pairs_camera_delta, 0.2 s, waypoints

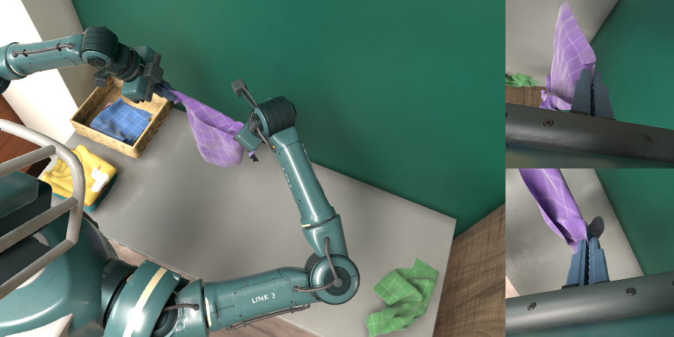R -6 -87 944, -22 3 97, 63 -76 17, 2. L -191 -173 966, 50 29 82, 14 -96 25, 2. Base. Camera 1911, 5 -48 -88

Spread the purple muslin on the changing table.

R: position x=-13 y=+9 z=+15 rotation rx=+3.2 ry=-4.2 rz=+3.0 grip=-1 | L: position x=-15 y=-15 z=-21 rotation rx=+1.6 ry=-5.7 rz=+6.1 grip=-2
